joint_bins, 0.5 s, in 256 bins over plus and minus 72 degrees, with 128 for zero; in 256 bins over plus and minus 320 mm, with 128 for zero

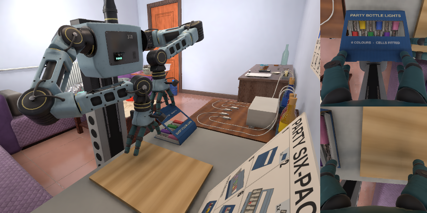R joints 24 45 -49 123 46 -101 139, 356 -178 795, 0 -3 -100, 15 -99 3, 112, tips 19 -83 121, 19 87 119, -19 87 119, -19 -87 119. L joints 98 16 -111 121 -98 71 16, 320 4 872, 8 0 -100, 2 -100 0, 112, tips 19 66 131, 19 -66 131, -19 -66 131, -19 66 131. Torso joints 681. Base. Camera 743 -597 1140, -55 76 -34, 82 57 -5

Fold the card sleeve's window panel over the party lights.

157 96 124 80 127 125 122 255 128 135 131 128 122 132 128 122 132 128 134 132 119 124 122 123 123 123 128 255 128 128 128 128 128 128 128 128 128 128 128 128 128 128 128 128
